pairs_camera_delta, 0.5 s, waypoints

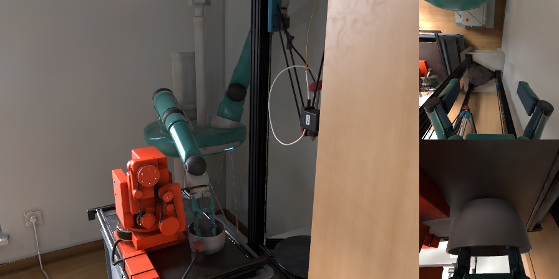R -9 313 1150, 15 97 -20, 96 -10 26, 34. L 286 -372 1507, 2 96 29, 90 -14 40, 96. Camera 1335, -2 -96 -29

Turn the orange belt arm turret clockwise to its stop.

R: position x=-5 y=-63 z=-6 rotation rx=+0.2 ry=-0.2 rz=+0.1 | L: position x=+0 y=+0 z=+1
